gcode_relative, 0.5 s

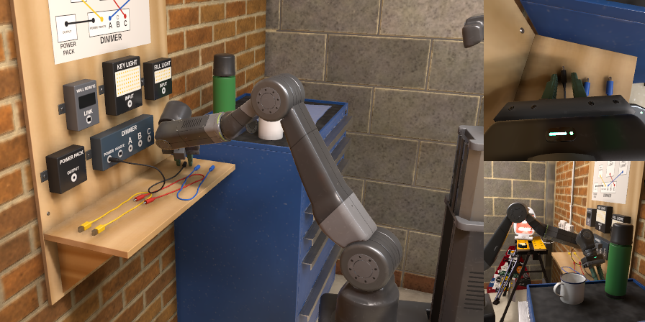R 613 -405 19, 7 -60 -80, -99 -11 0, 27. Base. Camera 188 1148 589, 15 -93 -33, -99 -16 1

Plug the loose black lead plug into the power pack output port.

G91 G1 X0.4 Y-1.6 Z-2.7 A0.0 B0.1 C0.5 S0.0
